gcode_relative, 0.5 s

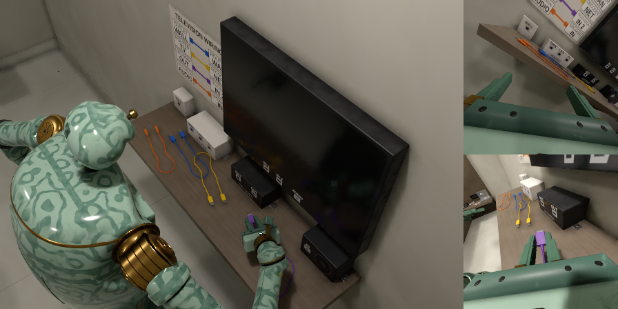R 456 -125 881, 32 87 -38, 94 -35 0, 19. L 215 418 798, 99 -10 -7, -6 -92 38, 110. Base. Camera -87 -771 2169, 39 53 -75, 80 -60 -1

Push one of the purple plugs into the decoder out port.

T1 G91 G1 X7.1 Y35.9 Z4.4 A5.8 B-2.0 C-13.0 S0.0
